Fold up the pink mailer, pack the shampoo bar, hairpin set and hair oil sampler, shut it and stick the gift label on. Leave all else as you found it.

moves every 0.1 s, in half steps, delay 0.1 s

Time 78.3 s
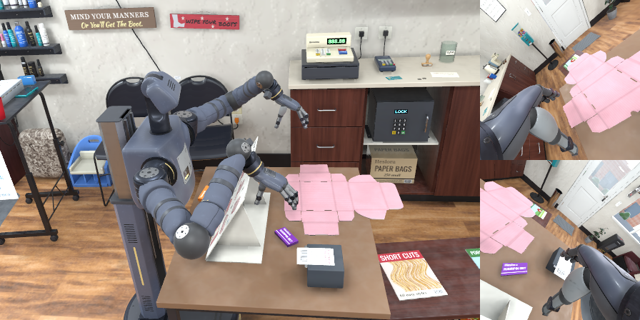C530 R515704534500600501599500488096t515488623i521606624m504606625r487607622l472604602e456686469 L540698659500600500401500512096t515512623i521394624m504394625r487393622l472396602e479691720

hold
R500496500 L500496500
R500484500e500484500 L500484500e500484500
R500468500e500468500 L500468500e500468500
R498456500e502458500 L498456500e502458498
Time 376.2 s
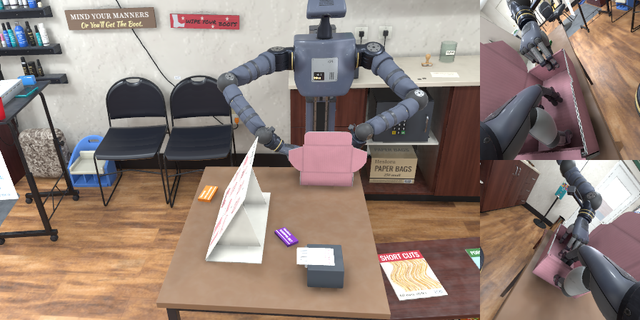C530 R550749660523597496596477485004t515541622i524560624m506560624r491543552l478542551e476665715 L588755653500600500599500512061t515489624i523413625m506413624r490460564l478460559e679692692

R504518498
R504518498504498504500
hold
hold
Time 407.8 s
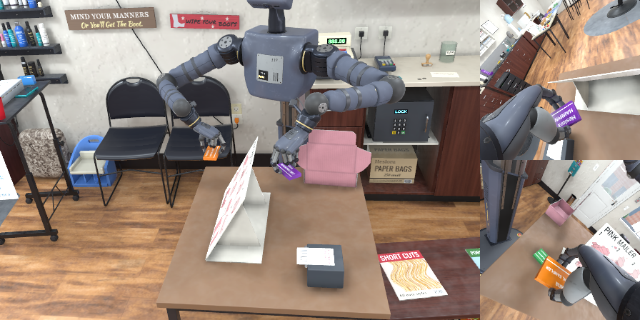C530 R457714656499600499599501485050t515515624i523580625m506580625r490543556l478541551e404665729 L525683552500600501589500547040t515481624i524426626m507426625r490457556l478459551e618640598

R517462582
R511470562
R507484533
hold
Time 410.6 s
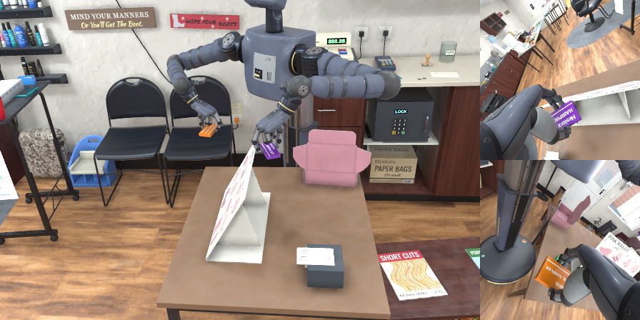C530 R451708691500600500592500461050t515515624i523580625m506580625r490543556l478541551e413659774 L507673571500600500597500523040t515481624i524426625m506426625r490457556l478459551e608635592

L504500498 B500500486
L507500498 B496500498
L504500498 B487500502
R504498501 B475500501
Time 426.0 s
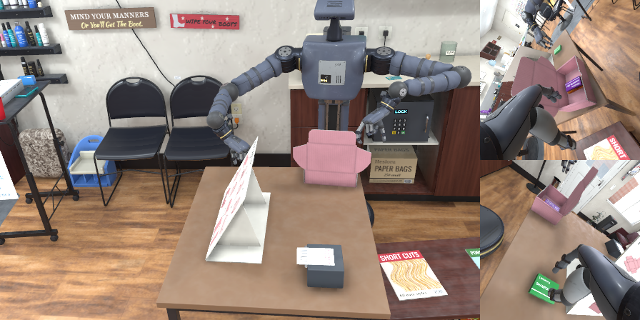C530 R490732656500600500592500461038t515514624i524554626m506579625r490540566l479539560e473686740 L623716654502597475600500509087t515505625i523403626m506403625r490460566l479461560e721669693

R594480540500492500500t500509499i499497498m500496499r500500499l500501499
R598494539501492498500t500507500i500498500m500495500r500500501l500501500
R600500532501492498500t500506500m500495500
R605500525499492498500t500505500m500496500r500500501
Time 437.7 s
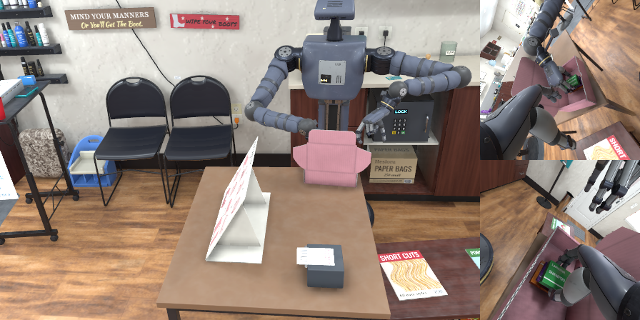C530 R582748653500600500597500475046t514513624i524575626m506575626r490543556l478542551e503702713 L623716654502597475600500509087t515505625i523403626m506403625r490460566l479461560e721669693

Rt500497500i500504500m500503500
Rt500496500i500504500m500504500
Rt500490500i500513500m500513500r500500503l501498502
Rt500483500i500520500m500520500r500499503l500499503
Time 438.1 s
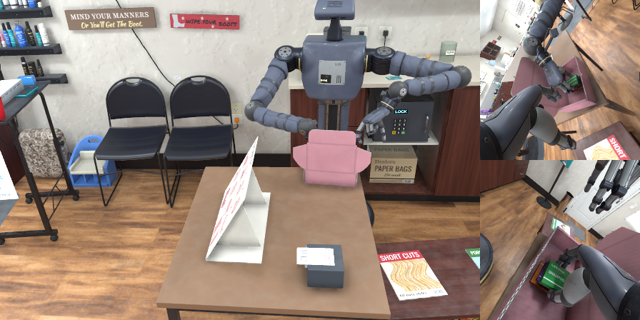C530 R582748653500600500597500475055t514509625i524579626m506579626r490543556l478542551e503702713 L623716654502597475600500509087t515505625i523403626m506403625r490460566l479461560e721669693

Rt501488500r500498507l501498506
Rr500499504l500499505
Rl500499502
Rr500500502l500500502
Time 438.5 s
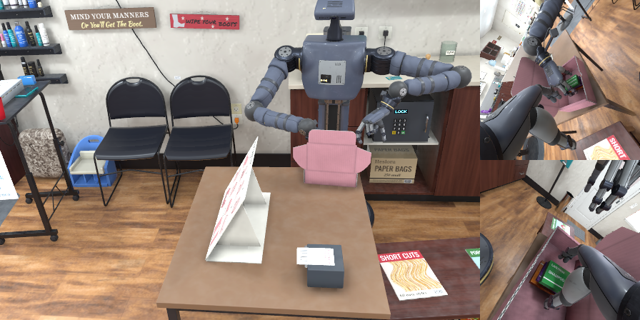C530 R582748653500600500597500475087t515496625i524598626m507598626r490541562l478539557e503702713 L623716654502597475600500509087t515505625i523403626m506403625r490460566l479461560e721669693

R500494500
R498460501r500500502e488476493
R493424504498502501500r500500502l500500501
R477414515494506502500
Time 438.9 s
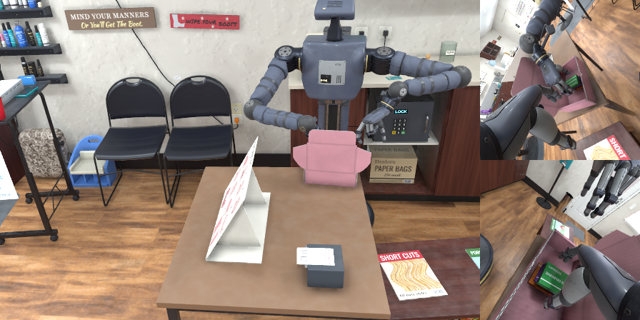C530 R581739653500600499597500475087t515496625i524598626m507598626r490541564l478539559e501698712 L623716654502597475600500509087t515505625i523403626m506403625r490460566l479461560e721669693

R461422525493512504500
R443440535489516505500l501500501
R429456543487518506500
R424468548487520506500
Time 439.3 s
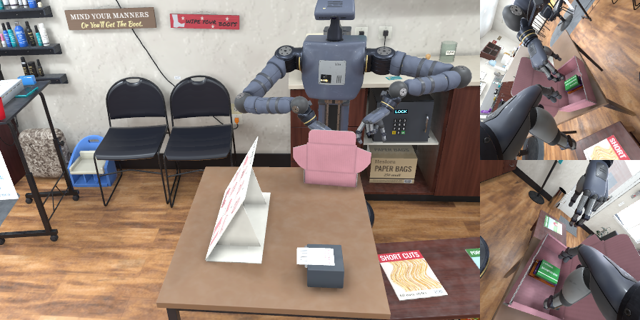C530 R569725660496600491593501464087t515496625i524598626m507598626r490541565l479539560e488692720 L623716654502597475600500509087t515505625i523403626m506403625r490460566l479461560e721669693

R424470548487522506500
R424472548487522506500
R427472545488520508500
R438476538490516507500r500499501
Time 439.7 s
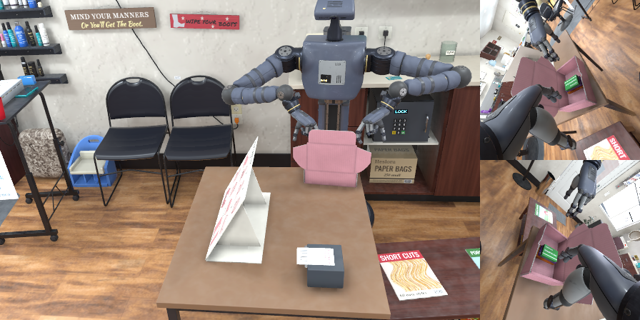C530 R552719671489598482586500449087t515496625i524598626m507598626r490541565l479539560e474687737 L623716654502597475600500509087t515505625i523403626m506403625r490460566l479461560e721669693

R452482528491514505500
R473492516
hold
hold
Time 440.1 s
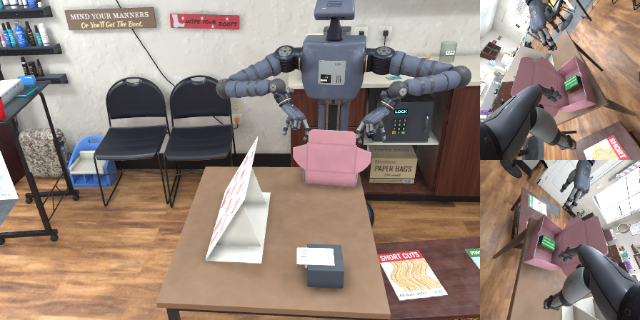C530 R545716674486597478583499444087t515496625i524598626m507598626r490540566l479539560e470685745 L623716655502597474600500509087t515505625i523403626m506403625r490460566l479461560e721669693

hold
R501492489494486502500 L493494491494512502500
R502486479486474502500 L487486485487526506500
R503484474484470500500 L486484479485532506500
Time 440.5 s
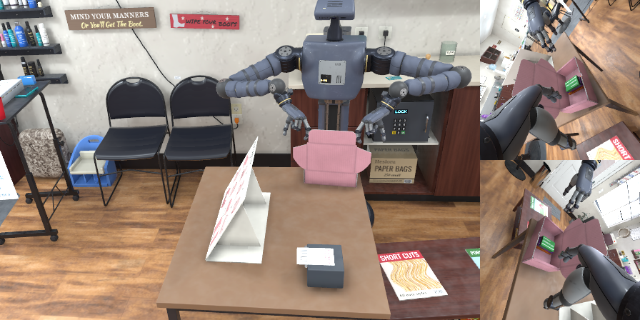C530 R546715672487595473588498452087t515496625i524598626m507598626r490540566l479539560e470684744 L621715653498595470600502500087t515505625i523403626m506403625r490460566l479461560e721669693

R501484475485468500500 L486486479487532506500
R502484477486468502500 L486486481487532506500
R504486476484468502500 L486484481485532506500
R504486476484468502500 L486484481485532506500
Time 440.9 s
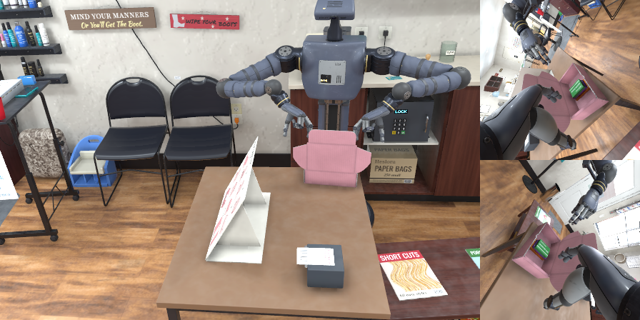C530 R547711666495591460597495475087t515496625i524598626m507598626r490540566l479539560e471684743 L618711648485591462597505475087t515505625i523403626m506403625r490460566l479461560e719669691

R501484475485468500500 L486486481487530506500
R501486475485468500500 L486486479487530506500
R501486475486468502500e506498484 L488486478488532508500e487502483
R501488475484468502500e509496479 L488486478487532506500
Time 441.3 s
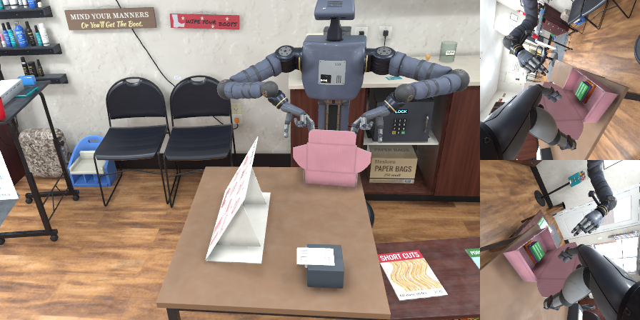C530 R548708660506586450600494500087t515496625i524598626m507598626r490540566l479539560e472684740 L614708643471586459588506452087t515505625i523403626m506403625r490460566l479461560e716671688

R503488472484468502500e512502476 L485488477485532506500
R505496467486468502500 L480496472485532506500
R508506460486470502500 L475508470487530506500
R511532451490478501500 L467532464491522505500
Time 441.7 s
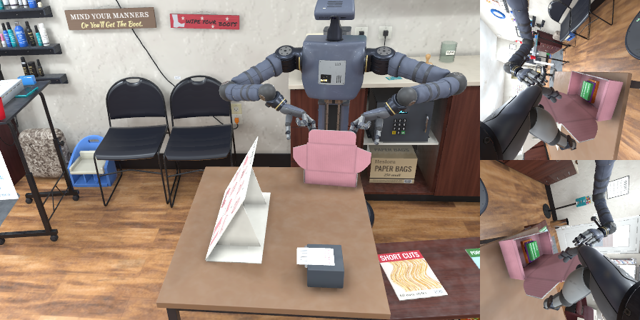C530 R549707652518580443597496525087t515496625i524598626m507598626r490540566l479539560e476686734 L610707637457580458573504432087t515505625i523403626m506403625r490460566l479461560e711674682

R514552446494488500500 L462552461494512502500
R516554454496494501500 L466554466
R513544465498500501500 L473542476
R510524483500510500500 L483522490498490501500
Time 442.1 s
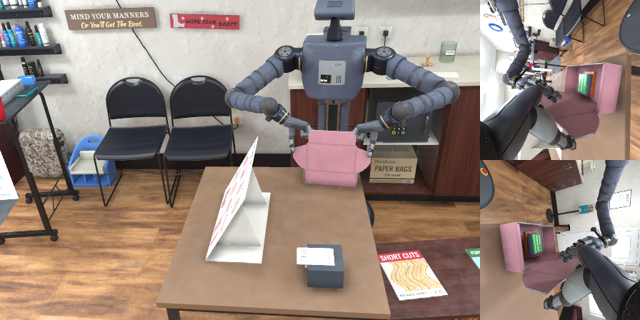C530 R553717642521579442595497531087t515496625i524598626m507598626r490540566l479539560e482692727 L602717630454579459570503428087t514505625i523403626m506403625r490460566l479461560e702680676

R507506496500518500500 L492508500498482501500
R507498502498522501500 L495500504500478500500t501499500
R507500502500524500500t500501500 L493500504500476500500e512486505
R505500505500528500500 L498500507500472500500e517480508
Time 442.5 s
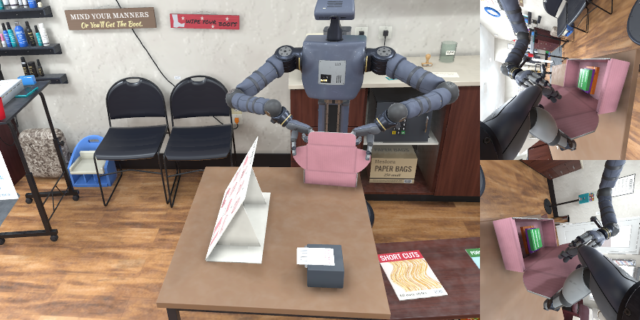C530 R554718642512579439599497515088t515495624i524598626m507598626r490540566l479539560e481692728 L600718630462579452580502440088t515505624i523403626m506403625r490460566l479461560e704678677

R503500512500532500500 L504500513500468500500t501498500
R507500517500534500500 L503500518500466500500
R511500518500536500500 L499500519501464502500
R514502515501538498500t503502501 L493500521501464502500
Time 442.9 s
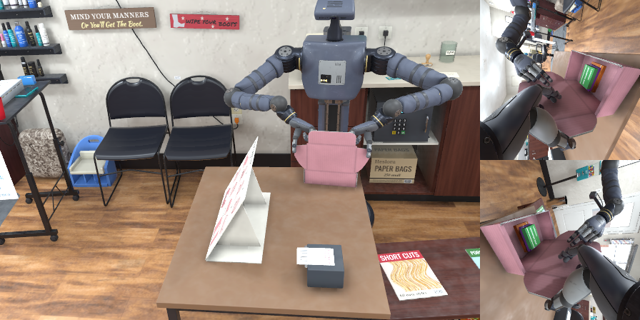C530 R555718645495578438600498490088t513495624i524598626m507598626r490540566l479539560e479692731 L601719633475579444593502462086t515503624i523403626m506403625r490460566l479461560e707675679

R516500512501534498500l499499499 L491500519500466500500
R510500506499522498500e509506493 L493498510500478500500t501500500
R504500499t504502501 Lm500499500
Rt504501500m498501500l501500500 Lt502500500
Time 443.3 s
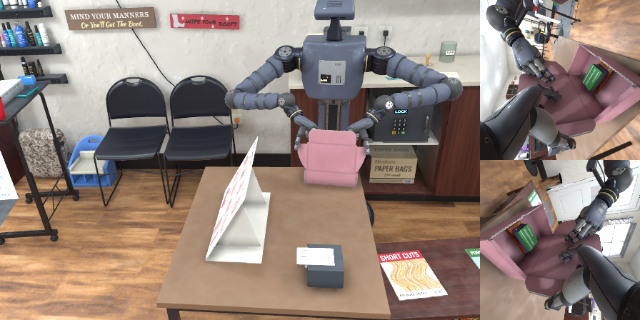C530 R556718646486579440597497474086t514496625i524598626m508597626r490540566l478538559e480693731 L600718635484579440597502478086t515504624i523403626m506403625r490460566l479461560e707676679

Rl501501501
R500500500500504500500t502505501i500498500m498497500r500500499l501501500 L500502500500498500500t501499500i500504500m500504500
R504500501500512500500t501519502i499491501m498490500r500500497l500501498 L499502504500490500500t500499500i500511500m500512500
R507500504500520500500t502534500i499484502m498483499 L496500509501480502500i500511500m500512500
R510500506499522498500t502540497i499482501m499480498r500500497l500500497 L494500510501478502500i500511500m500512500
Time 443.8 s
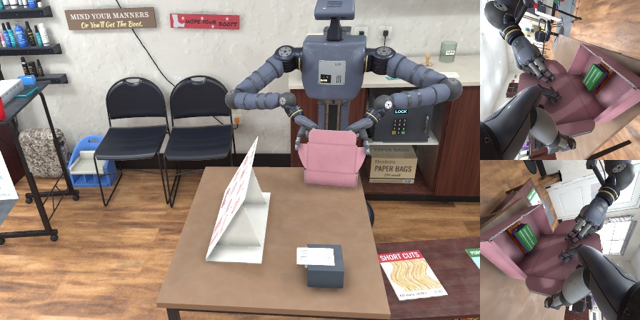C530 R557718647483579441595497469072t514505626i523592626m507593625r490540565l479540558e482695730 L600719636487579440598503483079t514504624i523410626m506410625r490460566l479461560e706678679

R512500505499522498500r500500497 L492500508500480500500i500511500m500510500
R511500503498522499500t503531486i499476493m500477494r500500497l501501498 L492498508498480501500t501482502i500504500m500505500r500500498l500499499
R513498503498520501500t499483499i501499498m500500501r500500502l500500502 L491498507499478502500t502466500i499508499m500508498r500500497l500500497
R515498502500520500500t499473501 L490500507501480502500t503455495i499512498m499512496l501500497
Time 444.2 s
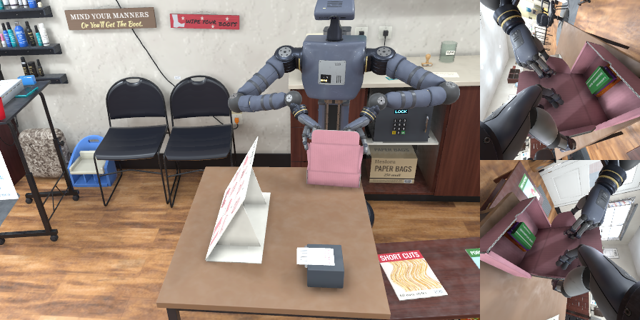C530 R558719648474579444589496454010t517542620i522567624m506567621r491540561l479540555e486699727 L599718638496579438600503499062t515497625i523420626m506421625r490460565l479461559e703682678

R513498503500514500500t498466504m500511504l500500503 L491500507500486500500r500500497l501500497
R507500502500506500500t500480500m500506502r500500502l500500502 Lt500505500i501497501m500496502r500500502l500500502
Rm500504501 Lt498520502r500500502l500500502
Rt502497500m500503501l500499501 Lt498524502
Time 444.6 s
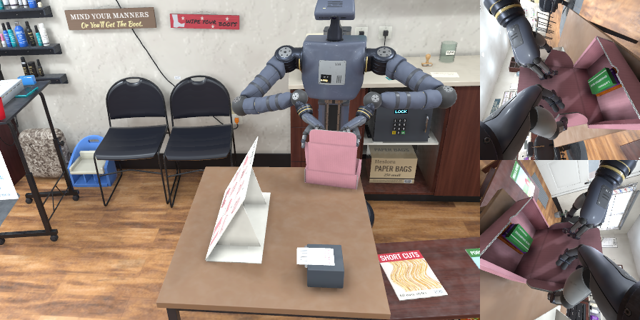C530 R560718648469579446585496447057t513505624i524577625m506577625r491540565l479540559e488700726 L598718639501579438600504507030t516472624i523427625m506427624r490460564l479461558e701683676

R500500500t502502500 Lt499514500r500500501l500500501
Rt502506501 Lt500508500
R502500499500502500500t502508501 L500500500500498500500t501503500
R504500499500504500500t502509501 L499500502500496500500t501499500
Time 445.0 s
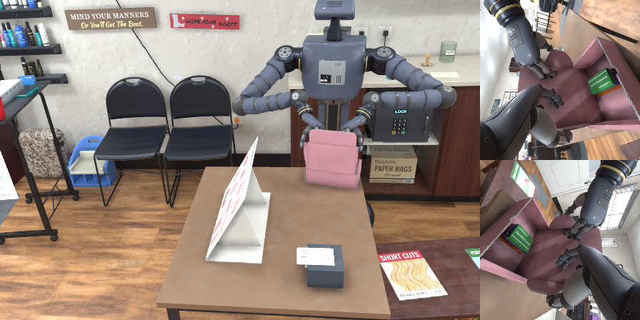C530 R560718648469579446585497447057t514506624i524577625m506578626r491540566l479539560e488700725 L598718638501579438600504507055t514492624i524423626m506422625r490460566l479461559e701683676

R508502500500508500500t502509500m500499500 L493500506500494500500t501496500
R510502499499512498500t501509500 L491500505500488500500t501494500
R512500499499516498500t501508500 L488498503500484500500t501493500
R512500499499516498500t501507500m500499499 L488498503500484500500t501493500
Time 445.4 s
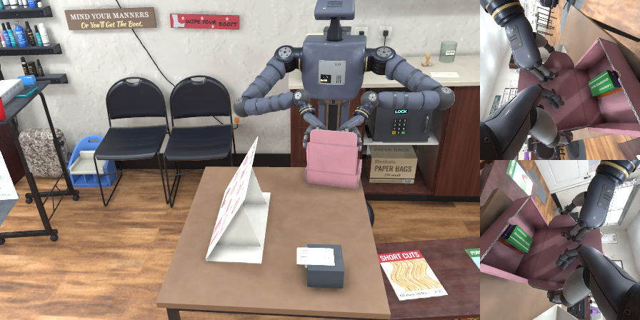C530 R561718648466579449581496441049t515513624i524577625m506578626r491540566l479539560e492702723 L597718639506579439599504514052t515490624i524423626m506422625r490460566l479461559e697686674

R510500497500514500500t501506500 L490500503501486502500t501493500
R510500497498514501500t501505500 L490500503499486502500t501493500
R506500498501506498500 L497500503502494501500
R497500503507490494500 L507498502509510502500t501495499
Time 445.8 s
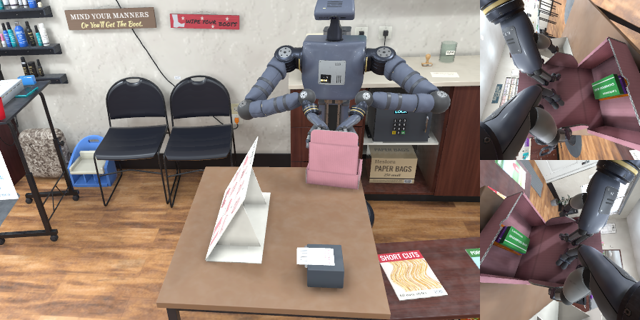C530 R563718648462579452574495433045t515517624i524577625m506577625r491540566l479539560e496704721 L595718640511579439597505524047t515485625i524423626m506422625r490460566l479461559e693688673

R488498508508480492500m500501501 L515498500511520503500
R486498508509476489500 L516498500514524504500
R488494508510476491500t501502500 L516494500514524504500
R485488504508480492500t501501500 L516486498511522503500t500499500
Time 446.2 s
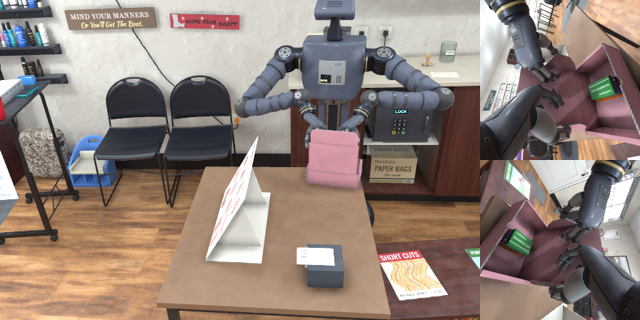C530 R561718649474584453583494444044t515519624i524577625m506578626r491540566l479539560e488700725 L598718640501584446599506510044t516482624i524423626m506422625r490460566l479461559e701683677

R485484504509480493500 L515482496511520501500
R482482503510480493500t500500499 L515482496511520501500t500500501
R482480503510476493500 L517482495513522501500
R480478502512474492500t500499499 L519478493516526500500t499500500
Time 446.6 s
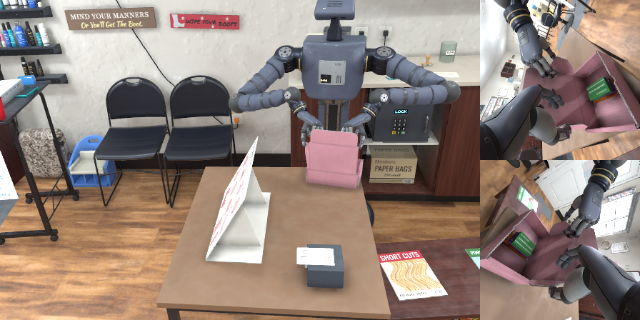C530 R558715650486589456590493458044t516518624i524577625m506578626r491540566l479539560e483695728 L601715640492588454600507495045t516482624i524423626m506422625r490460566l479461559e706677678

R478474502515472494500t500499500 L518474491516530500500t499500500
R477474500515470494500t500498500 L518474491516530500500t499501500
R479474498517470493500t499498501 L520474488518530499500t500501500
R476476496519470493500 L519476486518530497500t500501500
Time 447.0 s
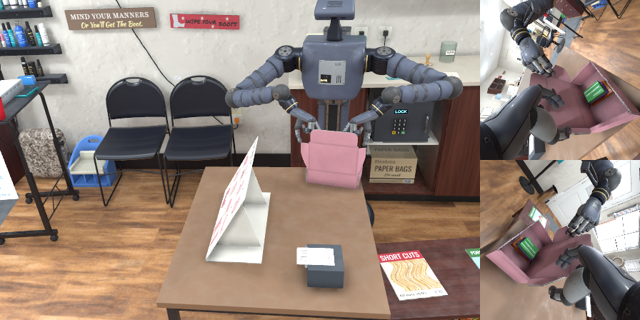C530 R554709651500593463597492478045t515517624i524577625m506578626r491540566l479539560e481689727 L605709638483593468596508474045t515483625i524423626m506422625r490460566l479461559e706674678

R476478496519470495500 L519478484518530497500
R476478494517470495500 L519478484517530495500e470488475
R482482497513478496500 L514482490513524496500
L507490496508512498500
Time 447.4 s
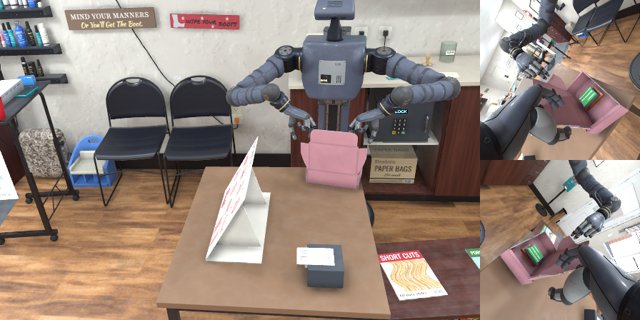C530 R549704650511597477599489499047t515516625i524577625m506578626r491540566l479539560e484686722 L609704635480597484588511454046t515483624i524423626m506422625r490460566l479461559e701672673

R498496501502498501500 L502498499
hold
R500500500500500500500
hold
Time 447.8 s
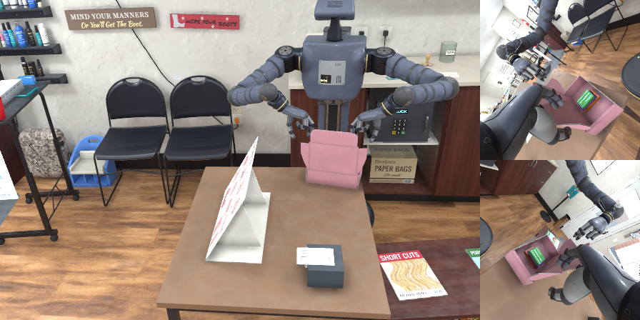C530 R549704650511597479599489501047t515516625i524577625m506578626r491540566l479539560e484686721 L609704635480597487587511452046t515483624i524423626m506422625r490460566l479461559e700672673

hold
hold
R501500502
L501500502
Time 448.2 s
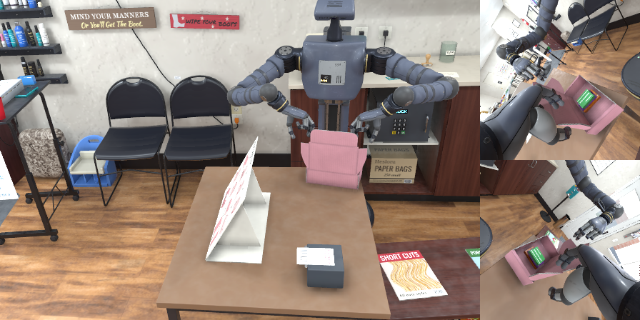C530 R549704650511597479599489501047t515516625i524577625m506578626r491540566l479539560e484686721 L609704635480597487587511452046t515483624i524423626m506422625r490460566l479461559e700672673

hold
hold
R496500499510512497500 L503500495510490497500
R492502500519524495500 L507502490519478495500
R492502500523528494500 L508502485523476494500
